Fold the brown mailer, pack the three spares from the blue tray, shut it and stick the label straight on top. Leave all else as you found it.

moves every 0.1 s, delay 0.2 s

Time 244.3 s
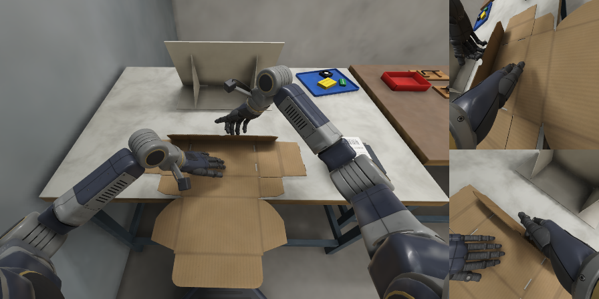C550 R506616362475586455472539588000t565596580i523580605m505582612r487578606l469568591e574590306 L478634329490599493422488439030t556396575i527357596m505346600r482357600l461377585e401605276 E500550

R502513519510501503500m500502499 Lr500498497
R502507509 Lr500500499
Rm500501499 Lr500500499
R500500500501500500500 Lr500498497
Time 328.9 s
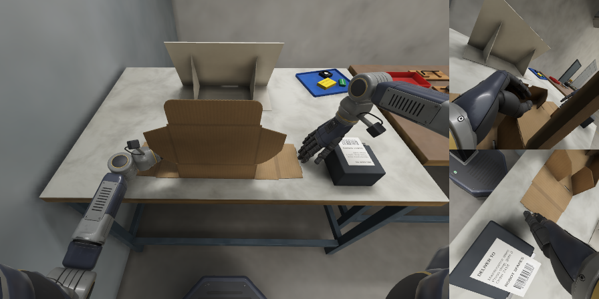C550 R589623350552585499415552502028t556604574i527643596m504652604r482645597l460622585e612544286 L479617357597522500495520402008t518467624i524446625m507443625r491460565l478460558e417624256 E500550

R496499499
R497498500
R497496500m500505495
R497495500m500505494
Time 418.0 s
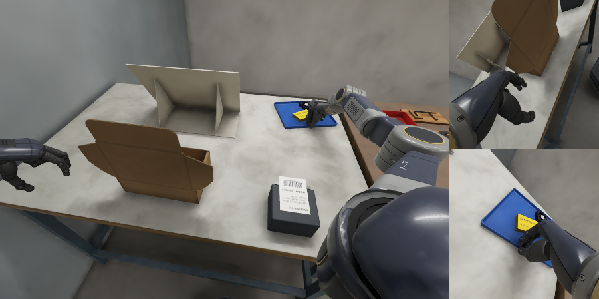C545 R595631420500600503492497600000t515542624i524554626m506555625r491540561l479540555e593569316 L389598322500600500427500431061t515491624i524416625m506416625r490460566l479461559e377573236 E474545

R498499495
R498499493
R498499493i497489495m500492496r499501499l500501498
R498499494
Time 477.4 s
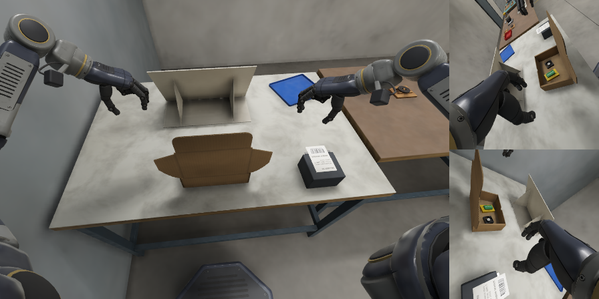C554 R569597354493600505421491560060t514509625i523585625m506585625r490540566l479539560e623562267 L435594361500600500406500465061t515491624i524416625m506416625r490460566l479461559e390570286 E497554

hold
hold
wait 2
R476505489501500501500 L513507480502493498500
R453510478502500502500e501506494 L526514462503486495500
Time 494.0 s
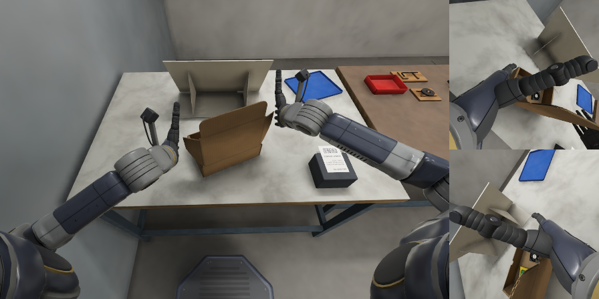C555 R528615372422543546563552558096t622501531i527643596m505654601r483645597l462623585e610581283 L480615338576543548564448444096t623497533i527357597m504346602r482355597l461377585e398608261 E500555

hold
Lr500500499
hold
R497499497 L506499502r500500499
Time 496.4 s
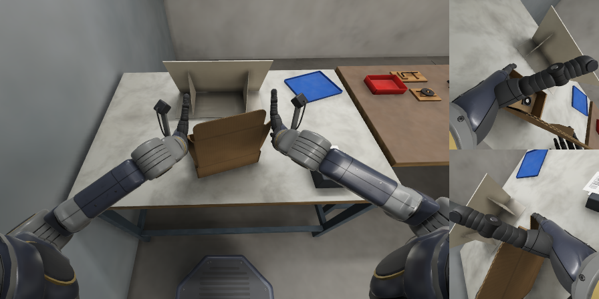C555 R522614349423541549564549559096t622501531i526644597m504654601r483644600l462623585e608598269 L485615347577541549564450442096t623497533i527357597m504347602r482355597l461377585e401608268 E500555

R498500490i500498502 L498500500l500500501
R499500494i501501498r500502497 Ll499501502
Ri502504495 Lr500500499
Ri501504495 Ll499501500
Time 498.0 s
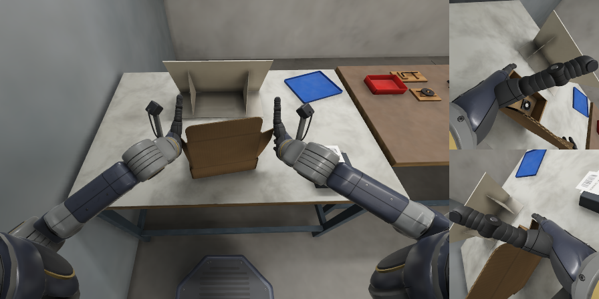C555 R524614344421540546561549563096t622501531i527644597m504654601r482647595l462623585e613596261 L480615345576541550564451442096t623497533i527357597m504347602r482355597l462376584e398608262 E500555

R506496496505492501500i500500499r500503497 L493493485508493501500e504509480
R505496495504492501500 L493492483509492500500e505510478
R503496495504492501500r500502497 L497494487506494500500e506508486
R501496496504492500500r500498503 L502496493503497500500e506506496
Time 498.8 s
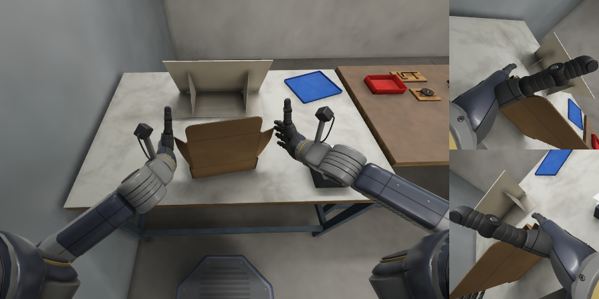C555 R527611341412534532544541580096t622501531i527643597m504654601r482646596l462623585e620585254 L476611337569534564572459444096t622497533i527357597m504347602r482355597l462377585e400613252 E500555

Rr500500499
Rr500499501
hold
hold
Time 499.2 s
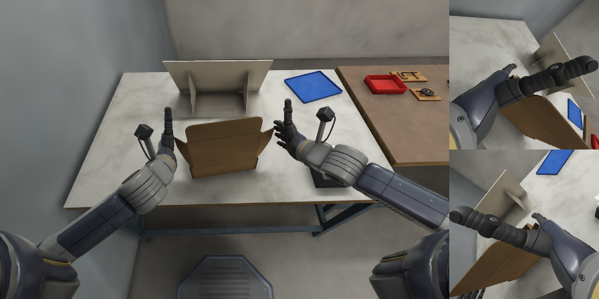C555 R527611340411534531544541580096t622501531i527643597m504654601r482645597l462623585e621584254 L476611337569534564572459444096t622497533i527357597m504347602r482355597l462377585e400613252 E500555

L499499499
hold
L499500499
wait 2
R500499499501500500500
R498499497 L505499499501499500500
R495500496502499501500 L510499499
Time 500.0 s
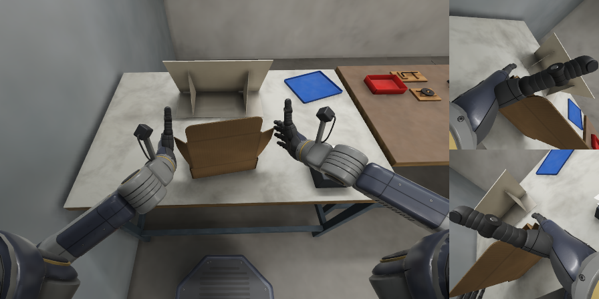C555 R527611340411534531544541580096t622501531i527643597m504654601r482645597l462623585e621584254 L476611337569534564572459444096t622497533i527357597m504347602r482355597l462377585e400613252 E500555

R493500498 L512500502501500500500
R493500500 L511500505
R493500502 L510500506
R494499503r500499502 L510499505r500501502
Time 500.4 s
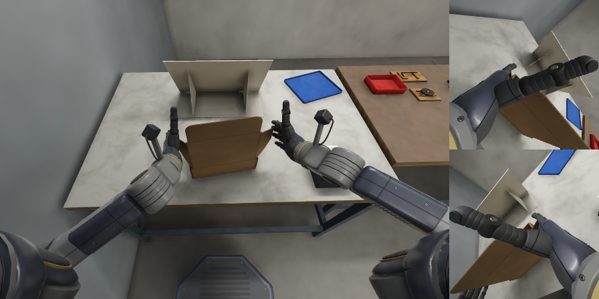C555 R525611340411533531543540581096t622501531i527643597m504654601r482645597l462623585e620587253 L480611338569533565572460444096t622497533i527357597m504347602r482355597l462377585e404616254 E500555

R494499503r501498503e498500509 L511499505r500503504
R494499503r501497504 L511499504r500504505
R494499503 L509500502
R493499503500500500500r501499500 L507500500500501500500
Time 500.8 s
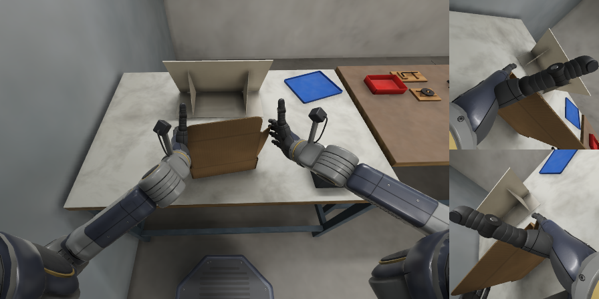C555 R522611342411533531543540581096t622501531i527643597m504654601r482646597l462623585e618589256 L485611341569533565572460444096t622497533i527357597m504347602r482355598l462377585e410619257 E500555

R492499503r500503496 L506499499r500501501
R491499502r500504494 L504499499r500499499
R490500502500501500500m501499501r500501497 L503500499r499498497e499499504
R489500502500502500500m501498503r500499501 Lr499497496l499499499e498498503
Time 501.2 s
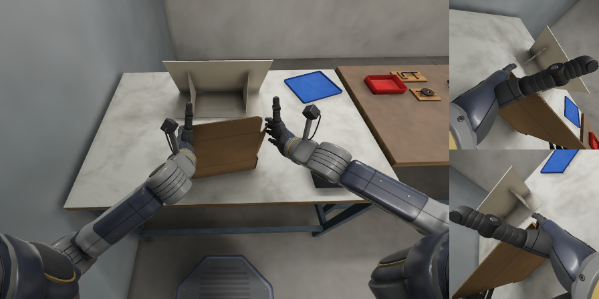C555 R520611343411533531543540581096t622501531i527643597m504654601r482647595l462623585e617590260 L488611342569534564572460443096t622497533i527357597m504347602r482357599l462377585e413620259 E500555

R493499501m501496505r500498503 Lr500497496l497498497
R497499500m500494508r500498503 Lr500500499l495498496
Rm500492509r500498503 Lr501501502l494498496
Lr500502502l496498496
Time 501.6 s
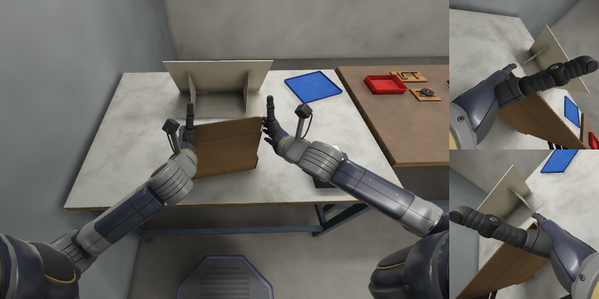C555 R517611345412534533545540580096t622501531i527643597m505654601r482646596l462623585e613594263 L488611342569534564572460443096t622497533i527357597m504346602r482353595l459374582e413620260 E500555

Rm499500500 Ll499497495
Rm499504494 Lr500503502l504500501
Rm498504494 Lr500503503l505502503
Rm499504494 Lr501503505l504502504
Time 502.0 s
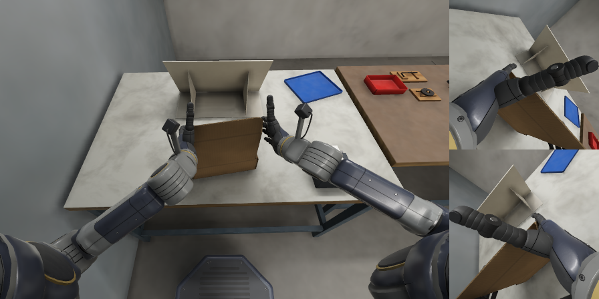C555 R517611345412533533545540580096t622501531i527643597m504652604r482645598l462623585e613594263 L488611342569533564572460443096t622497533i527357597m504346602r482354596l456372578e413620260 E500555

Rm500502498 Lr501504506l503503504
Rm501499501r501498503
Rm501497504r501496504
Rr501497503 Lr501499498
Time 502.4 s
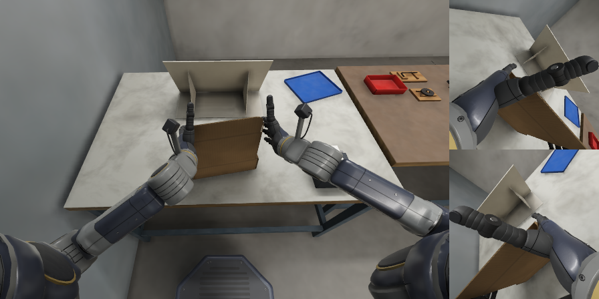C555 R517611345412533533545540580096t622501531i527643597m503656598r482646596l462623585e613594263 L488611342569533564572460443096t622497533i527357597m504346602r482357600l461376583e413620260 E500555

Rr500500499 Lr500496494
Rr500499501
Lr500496494l499501501
Rm501499501r500497503 Lr500499499l498502503
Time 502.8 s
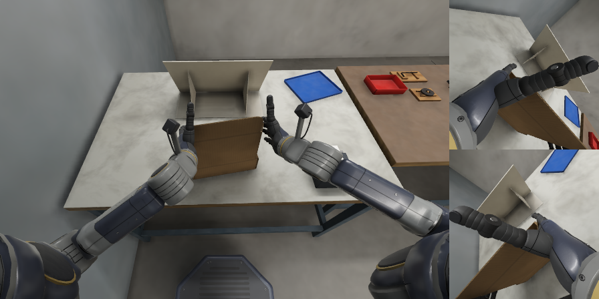C555 R517611345412533533545540580096t622501531i527643597m504654601r482646596l462623585e613594263 L489611342569533564572460443096t622497533i527357597m504346602r483355597l462376584e413620260 E500555

Rm501499502r500497504 Lr500501502l497503504
R498500499m501498503r500496505 Lr500502504l497505505
R496500500500499500500 Lr500502503l496501501
R491499501m500497503 Ll497498496
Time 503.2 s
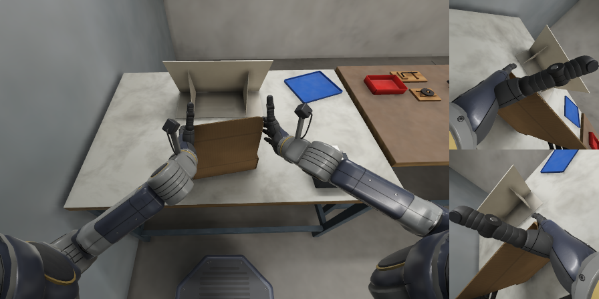C555 R517611345412533533545540580096t622501531i527643597m505654601r482645597l462623585e613594263 L488611342569534564572461443096t622497533i527357597m504346602r483353595l460377585e413620260 E500555

R487499501500501501500m499498501r500499502 Ll499497496
R486499500500502501500m499501498r500500499 Ll501497495
R487500499500502500500m499502497r500501499 Lr499502502l504500500
R490500499r500503496e492506508 Ll504501502
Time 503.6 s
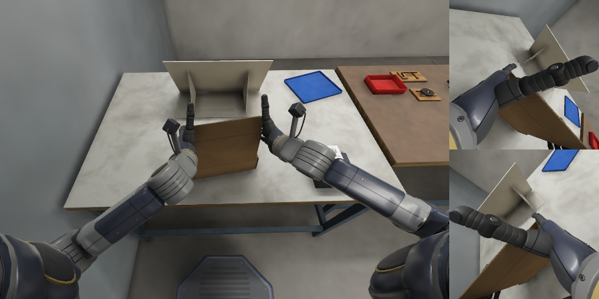C555 R513611345412533533545540580096t622501531i527643597m505651604r482644599l462623585e611597265 L489611342569534564572460443096t622497533i527357597m504346602r483354596l457375582e413620260 E500555

R493499499r500500499e496502506 Ll503502504
R494498497501499501500r500502497l498498503e498502502 L502498498501501500500r499503502
R494498495502498501500r500500499l497496505e499502499 L505497497502502500500
R495498495502498501500r501497503l497493507 L506498497l499501501
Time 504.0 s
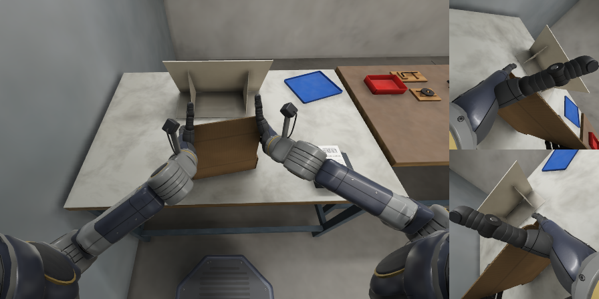C555 R509611345413534535547540579096t622501531i527643597m504653601r482647595l461625583e607600268 L488611342569533564572460443096t622497533i527357597m504346602r482355597l461376583e413620260 E500555

Rm501499502r500497504l496496505 Lr501500501l497500499
Rm501500501l496497502 L504499499501500499500r502503505l496499498
Rl499497503 Lr503504506l496500499
Rl501497503 L503500499r503503505l499501501
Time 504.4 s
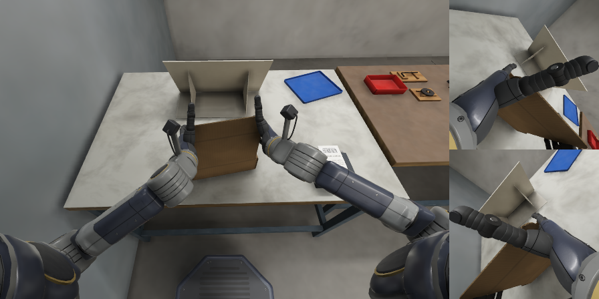C555 R509611345412533534546537581096t622501531i527643597m504653602r483645597l458624583e608600268 L489610341570533564571461442096t622497533i527357597m504346602r482356598l459375583e413619260 E500555

Rl504496505
Rr500499501l506495507 Lr499496494l505503505
Rr500499502l508494508 Lr497496495l504502503
Rl507493508 Lr496496495l504502503
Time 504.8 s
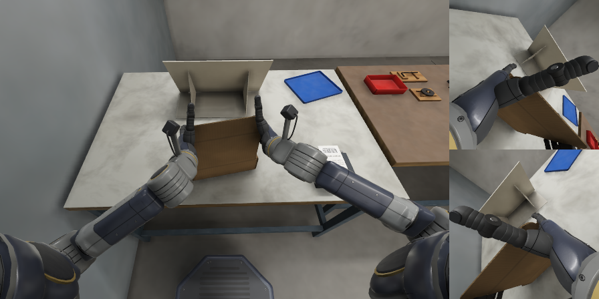C555 R509611345412533534546538581096t622501531i527643597m505653602r482645597l460624584e608600267 L489610341570532564571461442096t622498533i527357597m504346602r484358601l458376584e413619260 E500555

Rr500500501l504494507 Lr496496494l502498498
Rr500502497l499496505 Lr499496494l500497495
Rr500504494l494496503 Lr501496495l498497495
Rl492500499 Lr503495494l496497495
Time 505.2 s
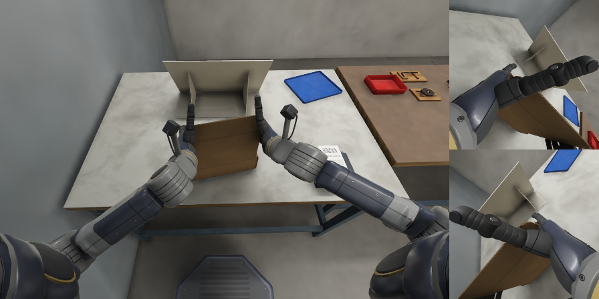C555 R509611345412534534546538581096t622501531i527643597m505653602r482645598l464623586e608600268 L489610341569533564572462442096t622498532i527357597m504346602r480354597l461374582e413619260 E500555

Rr500504494l491501496 Lr504496494l495498495
Rr499504494l493502496 Lr504496494l495498495
Rr499504494l496502496 Lr503496494l497499498
Rr499504494l501503495 Lm500501500r500496494l500499498
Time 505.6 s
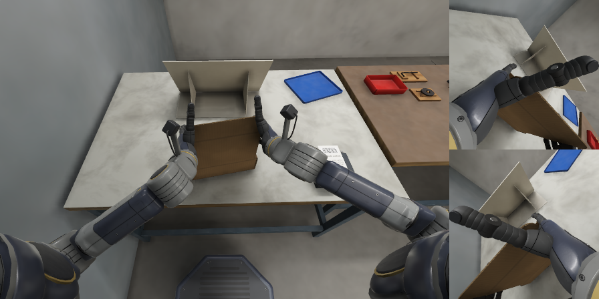C555 R509611345412533534546537581096t622501531i527643597m505653602r482647595l455625582e608600268 L489610341570532564572462442096t622498532i527357597m504346602r484351592l457372578e413619260 E500555

Rr499504494l507504495 Lr497501501l503499499
R496499496500501501500m499499500r500504494l509505494 L504500499500501500500r497504506l505502504
R496499495500502501500r500504494l509504494 L503500498500503500500r498506508l503506508
R495500493500504501500 L502500498500505500500m500501502r500505507
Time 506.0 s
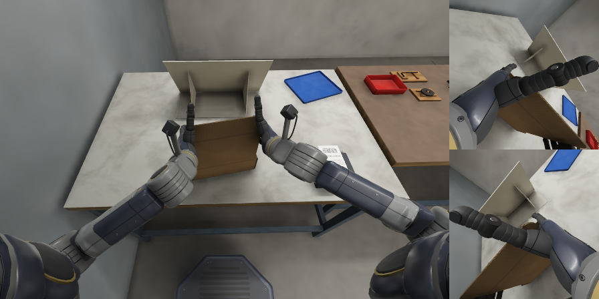C555 R509610345412533534546538581096t622501531i527643597m505654601r481651590l458628579e608600268 L489610341570532564571461441096t622498532i527357597m504347601r483349589l458371577e413619260 E500555

R495500491500505500500m500499502r501494509l497495507 L502500497500506501500m501504505r500504504l500505506
R495500489500506500500m500496506l492494507 L502499497500507500500m500500501r500503503l500505507
R495500489500507501500r501492510l492495507 L503499497500507500500m500499499r499501500l500503505
R495500490499507501500m500495506r500496505l491497502 L503499497500507500500r499500500l500505506
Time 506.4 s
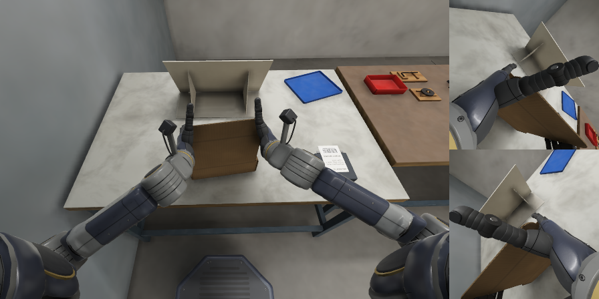C555 R509610343414532540551538577096t622501531i527643597m504654601r482650591l463627580e605604265 L489610340574532559567462436096t622498532i527357597m505349604r483355597l460376583e409618259 E500555

R494500491499506501500m500498502l491499500 L504499497500507499500r500499500
R495500493500504502500m500501499r500497502l494498500 L504499497500505499500l500501501
R495500495500503502500m500504494r500499500l501499501e494505501 L504499497500503499500l501499498
Re495503503 Lr500500499l501497496
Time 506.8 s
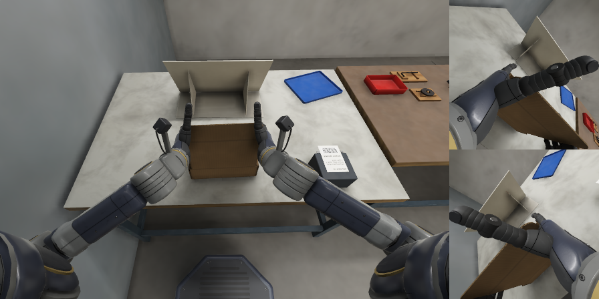C555 R509610340419533549558538572096t622501531i527643597m504651606r482645598l453625581e600610263 L489611340579533551561462431096t622498532i527357597m504347602r482355597l459378586e403614258 E500555

Rm500501498r500502498l509503498 Lr500497496l502498497
Rr500499502l509504495 Lr500496494l501501500
Rr500497505l509504495 Ll500502502
Rl507503495 Lr500496494l499502503
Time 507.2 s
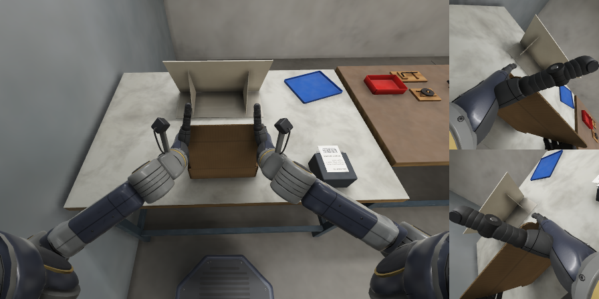C555 R509611339420533550560538571096t622501531i527643597m504654601r483646596l458627580e599611263 L489610339580532550560461430096t622498532i527357597m504347602r482354596l461375582e402613258 E500555

Rm501499501r500495506l502503496 Ll498503505
Rm500500501r500496504l496502497 Lr499496494
Rr499501498l493498502 Lr499496494l498505506
Rr499504495l495495507 Lr500500499
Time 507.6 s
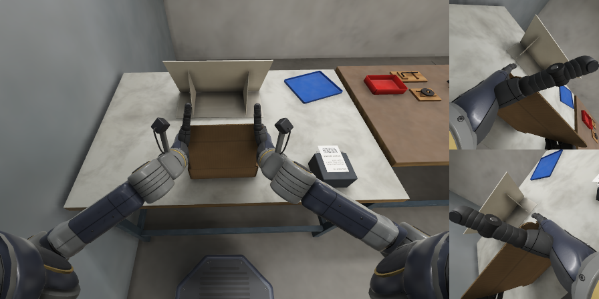C555 R509610340420532551560538570096t622501531i527643597m504653602r482644599l466630576e599611263 L489611339580532550560461430096t622498532i527357597m504347602r482351592l460375583e402613258 E500555

Rm500500499 Lr500502503l500502502
Rm500503495r500502497l497498503 Lr501505507l501498497
Rm501504494r500503495l497499501 Lr501505506l503496495
Rm501501498r501503495l497500499 Ll504497495
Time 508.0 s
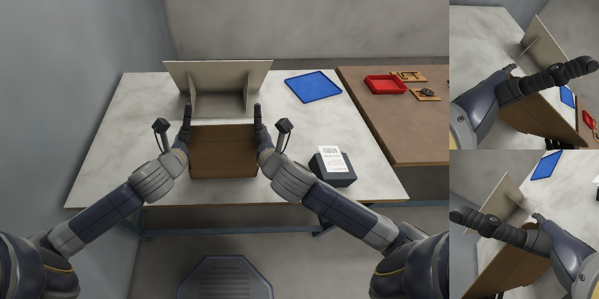C555 R509610340420533550560538571096t622501531i527643597m504654602r481648594l460627581e599611263 L489611339580533550560462430096t622498532i527357597m504347602r482350592l458377585e402613258 E500555

Rm500498503r502499501l498499501 Lr500502503l504499499
Rm500494508r501495506l499499501 L504499499r500503504l501502503
R496502505494499501500r500495507l500499501 L503501506495500500500r500505506l499503505
R495504514487498500500m500494508l501500501 L503504515488500500500r500504504l498504504e505494531
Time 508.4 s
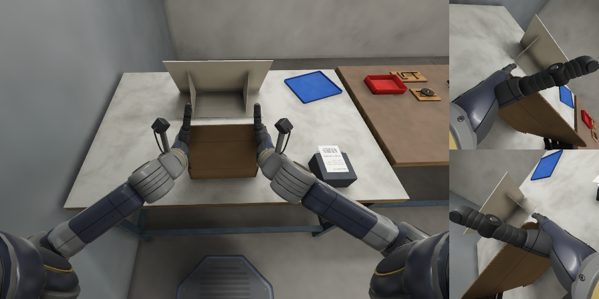C555 R509610340420532551560538571096t622501531i527643597m504656598r483649591l458627579e599611263 L489610339580532550559461430096t622498532i527357597m504347602r482353596l463373580e402613258 E500555

R495506519483498500500m499494507l502501499 L504506520483500500500r499502501l497504504e505488540
R495506520482499501500m498495505r500499501 L505507521481500499500r499500499l495503502e507486540
R495507519482499501500m498501499r500499502l501500500 L505508520481500499500r499498497l495504503e507485536
R495509518482499501500m497504494r500498502l500499502 L505509519482500499500l496504504e507484534
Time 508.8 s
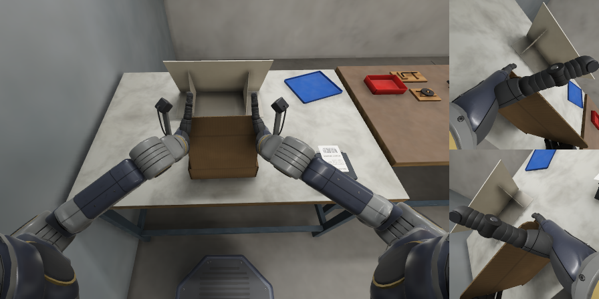C555 R509613347420543541559552562096t622501531i527643597m505649607r482645597l460628579e597606276 L488613347580542542560446441096t622498532i527357597m504347602r482357599l460377584e404608272 E500555

R495511517482500500500 L506511518482500499500l499504504e508484532
R494513517482500500500m501504494r500500499l499496505 L506513517482500499500r501500500l503503504e510484530
R494514516482501500500r499500499 L505514516482499500500l506502504
R494515515482502499500m502505494r499502498l498498502 L505516515483497501500l507502504
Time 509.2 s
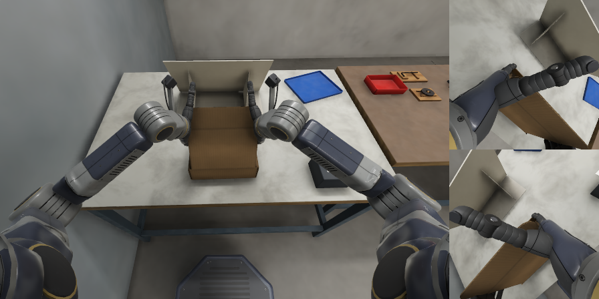C555 R508617354420553529560564548096t622501531i527643597m503653603r483644599l460627580e595600286 L488617355580550531559433455096t622498532i527357597m504347602r482355597l457379586e405603282 E500555

R494516514484504498500m501505494r500501500l496501498 L505517514484495503500l507501502
R495517513485506497500m501504494l495502496 L506517513486493505500l504502502
R496519511486508496500m499504494l495502495 L505517511487491506500l498497496
R497520509487509494500m498494507r500499500l502499502 L504518510488490507500l493498496
